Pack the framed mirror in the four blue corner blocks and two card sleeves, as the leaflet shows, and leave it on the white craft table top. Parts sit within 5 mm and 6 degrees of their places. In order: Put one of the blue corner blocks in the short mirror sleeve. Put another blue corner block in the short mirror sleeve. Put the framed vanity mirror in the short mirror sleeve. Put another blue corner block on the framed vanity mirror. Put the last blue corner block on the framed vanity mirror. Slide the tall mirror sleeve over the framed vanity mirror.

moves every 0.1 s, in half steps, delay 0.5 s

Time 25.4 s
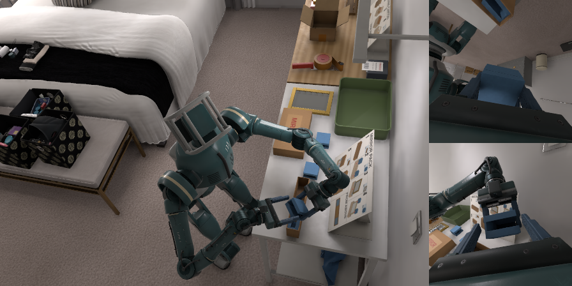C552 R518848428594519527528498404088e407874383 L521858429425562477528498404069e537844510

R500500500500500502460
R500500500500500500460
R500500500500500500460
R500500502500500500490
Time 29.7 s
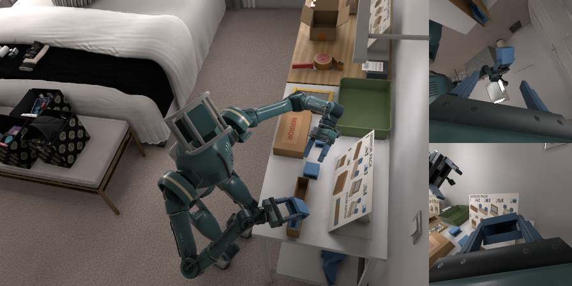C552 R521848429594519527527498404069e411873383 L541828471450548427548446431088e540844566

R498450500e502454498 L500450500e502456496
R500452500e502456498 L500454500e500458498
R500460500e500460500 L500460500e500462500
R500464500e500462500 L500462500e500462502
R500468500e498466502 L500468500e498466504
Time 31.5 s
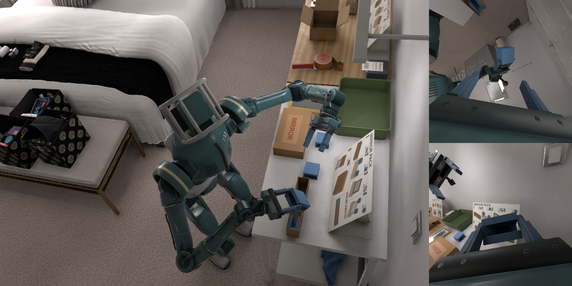C552 R521831429594519527528498404069e410855384 L542811471450548427548446431088e540826567

B494518508
B493521510
B492523510
B492525511
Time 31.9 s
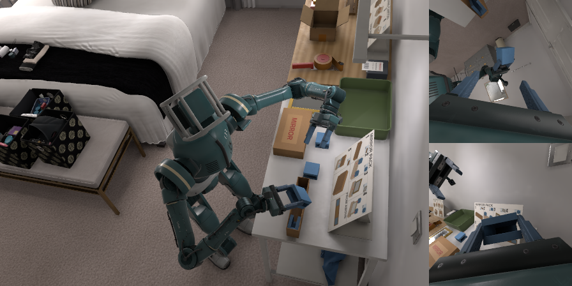C552 R523831434594519528529498404069e413855387 L543811476451548427549446432088e541826572

B491527512
B490529513
B490530513
B489532514
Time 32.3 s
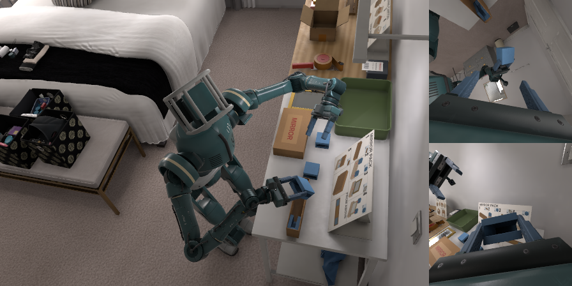C552 R529831446593519530531498405069e421855398 L547811489453548426551446433088e542826586

B489534515
B488535516
B488536516
B488536516
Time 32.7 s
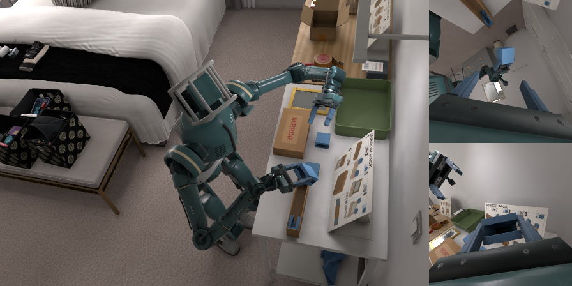C552 R534831460592519533534498406069e427855407 L552811504456548424553446435088e543826599

B487538517
B486539517
B487539517
B487539517
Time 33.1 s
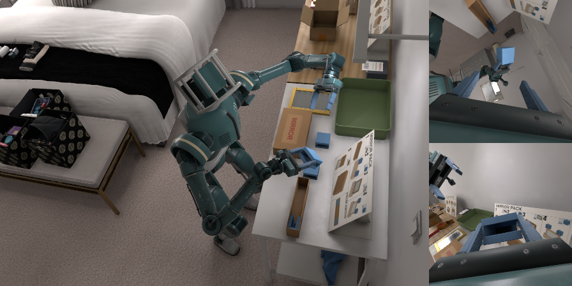C552 R542831480591519538539498408069e437855422 L557811525459548422556446437088e544826619

B487539518
B487539517
B487539517
B487538517
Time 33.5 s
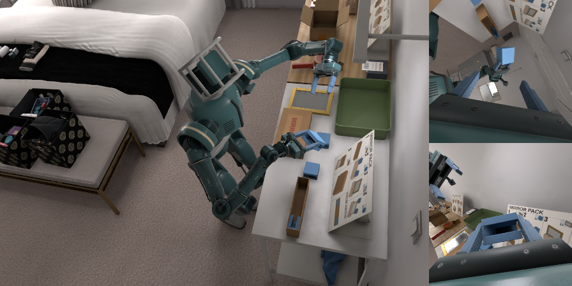C552 R548831503589519542543498410069e447855440 L561811548463548420559446440088e544826642

B487538517
B487537516
B488535516
B488534515
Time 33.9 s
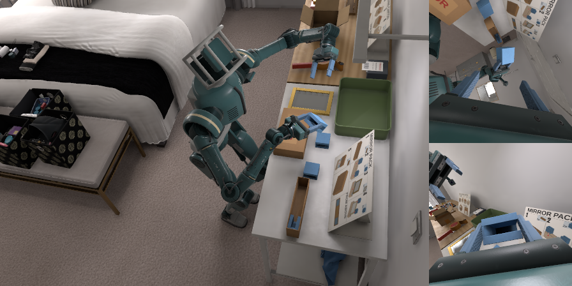C552 R554831527586519547548498412069e457855458 L565811573468548418562446444088e542826665

B489534515
B489532514
B490530514
B491529513
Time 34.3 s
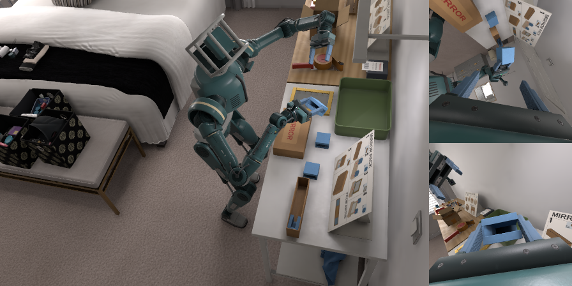C552 R559831551584519551553498415069e465855477 L567811597472548417565446447088e539826688

B491527512
B492525511
B492522510
B493520509
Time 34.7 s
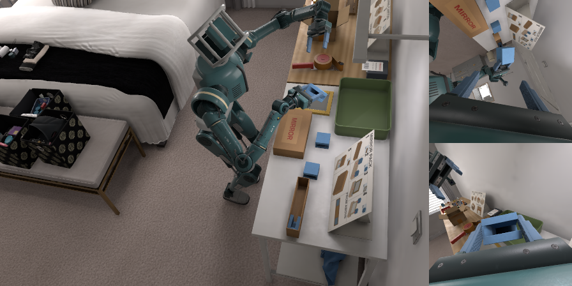C552 R562831572581520555556498417069e471855494 L568811619476548415568446450088e536826708

B494518507
B495515506
B496513506
B497510505
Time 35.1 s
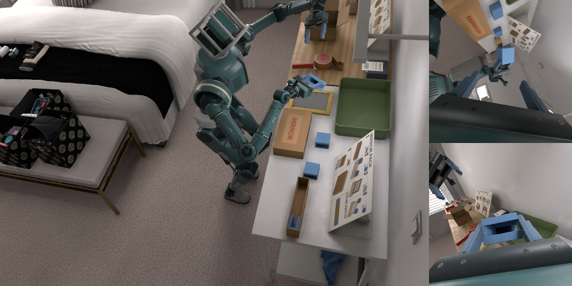C552 R564831589579520558560498420069e476855508 L568811636479548415569446453088e533826724

B498508504
B498506502
hold
hold
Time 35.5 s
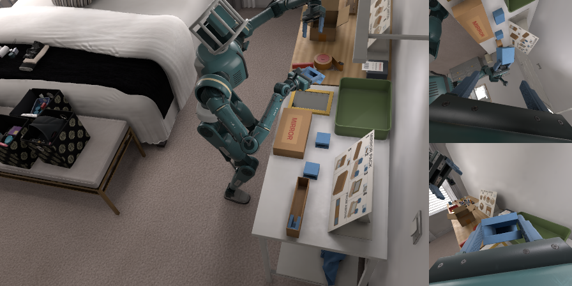C552 R564831601578520560561498421069e478855517 L567811647481548414570446454088e530826735

hold
hold
hold
R497502478510506496500e474506485
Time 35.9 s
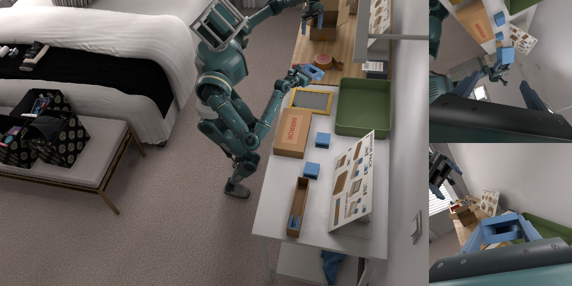C552 R565831606577519561562498422069e480855521 L567811653482548414571446455088e529826740

R493506454524512491500e445518475
R490512432536518487500e418552484
R486514418544522485500e404582508
R482520402542524483500e394582518
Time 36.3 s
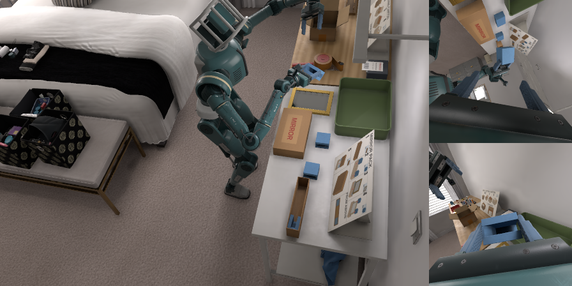C552 R564831606577519561562498422069e480855521 L567811653482548414571446455088e529826740

R481526390534522483500e392564515
R481530386522518483500e402530504
R481532388512514484500
R479532391502508490500
